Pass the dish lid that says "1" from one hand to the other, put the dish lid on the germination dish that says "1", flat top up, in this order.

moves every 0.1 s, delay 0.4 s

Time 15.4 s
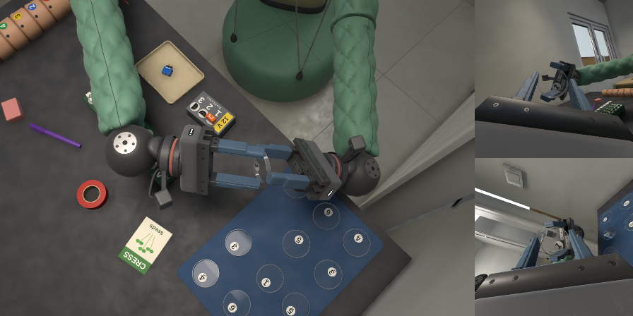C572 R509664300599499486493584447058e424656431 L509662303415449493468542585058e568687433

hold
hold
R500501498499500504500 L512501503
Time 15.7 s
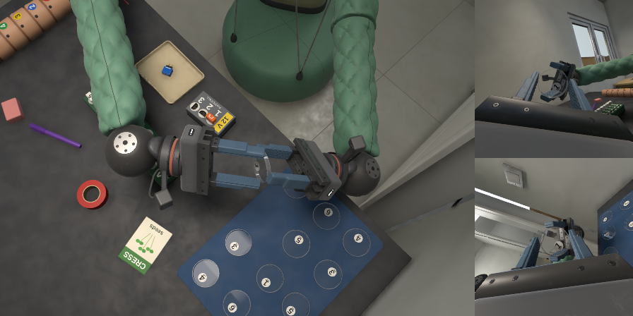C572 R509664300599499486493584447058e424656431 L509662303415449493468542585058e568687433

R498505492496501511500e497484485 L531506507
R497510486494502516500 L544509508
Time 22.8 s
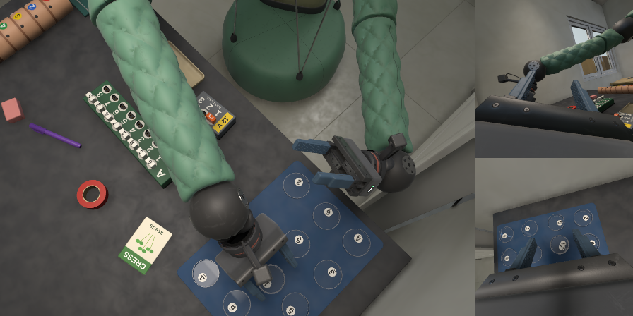C572 R518695257545578457428503431072e445622396 L528667305415449493468542585072e578691437

hold
hold
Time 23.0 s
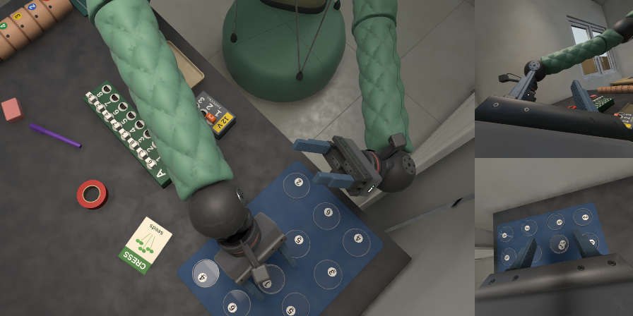C572 R517695258545578457428503431072e444622396 L528667305415449493468542585072e578691437

hold
hold
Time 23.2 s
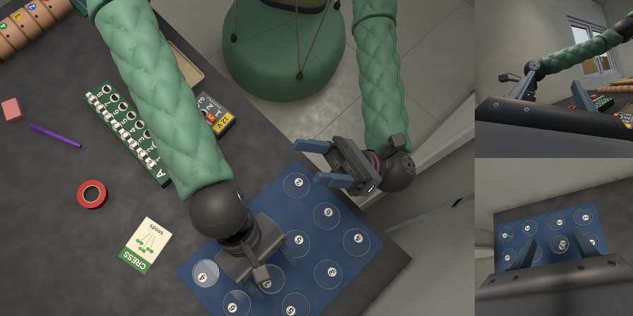C572 R517695258545578457428503430072e444622396 L528667305415449493468542585072e578691437

hold
hold
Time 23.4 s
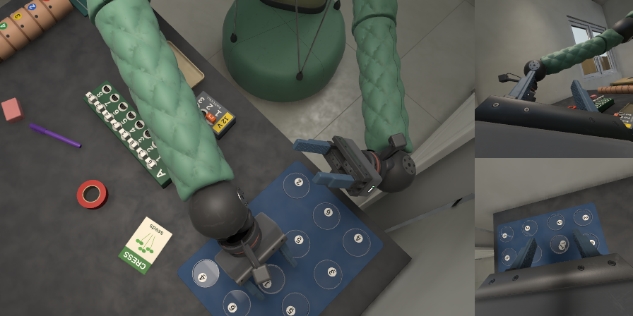C572 R517695258545578457428503430072e444622396 L528667305415449493468541585072e578691437

hold
hold
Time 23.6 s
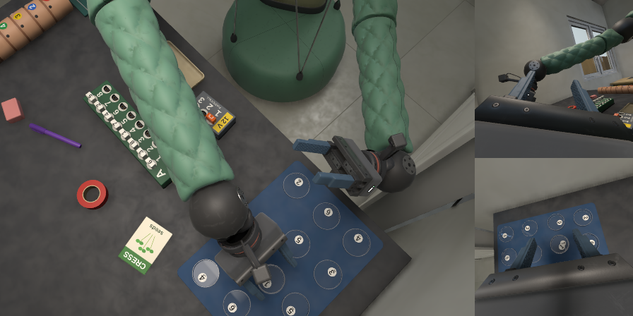C572 R517695258545578457428503430072e444622396 L528667305415449493468542585072e578691437

hold
hold
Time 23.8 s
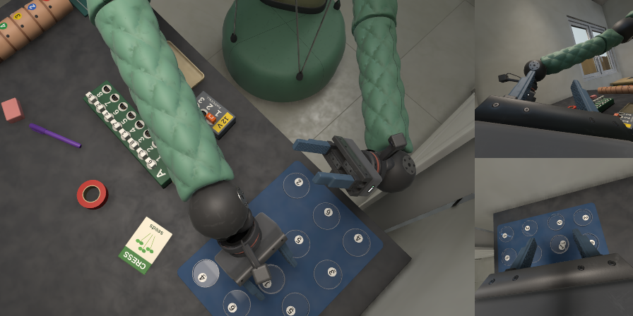C572 R517695258545578457428503430072e444622396 L528667305415449493468542585072e578691437

done
